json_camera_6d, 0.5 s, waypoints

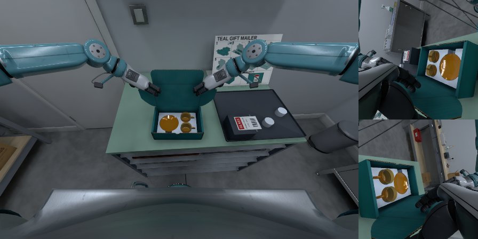R 120 -133 546, -15 11 98, -92 34 -18, 66, tips 15 7 125, 21 88 126, 4 89 126. L -141 -132 546, 15 11 98, -92 -34 18, 67, tips 15 -8 125, 21 -89 126, 4 -90 125. Base. Head 0 56. Camera 583, 0 -56 -83
{"right": {"position": [0.120, -0.133, 0.546], "rotation": [0.355, 0.934, -0.046, -0.922, 0.341, -0.181], "gripper": 0.066, "thumb": [0.015, 0.007, 0.125], "index": [0.021, 0.088, 0.126], "middle": [0.004, 0.089, 0.126]}, "left": {"position": [-0.141, -0.132, 0.546], "rotation": [-0.358, 0.932, -0.049, -0.921, -0.345, 0.180], "gripper": 0.067, "thumb": [0.015, -0.008, 0.125], "index": [0.021, -0.089, 0.126], "middle": [0.004, -0.090, 0.125]}, "base": [0.000, 0.000, 0.000], "head": [0.001, 0.980]}

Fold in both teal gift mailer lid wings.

{"right": {"position": [0.117, -0.121, 0.542], "rotation": [0.079, 0.995, -0.067, -0.996, 0.077, -0.040], "gripper": 0.021, "thumb": [0.016, 0.035, 0.121], "index": [0.021, 0.067, 0.124], "middle": [0.004, 0.071, 0.124]}, "left": {"position": [-0.138, -0.120, 0.543], "rotation": [-0.082, 0.994, -0.070, -0.996, -0.080, 0.038], "gripper": 0.023, "thumb": [0.016, -0.035, 0.122], "index": [0.020, -0.071, 0.124], "middle": [0.005, -0.079, 0.124]}, "base": [0.000, -0.001, 0.000], "head": [0.004, 0.978]}
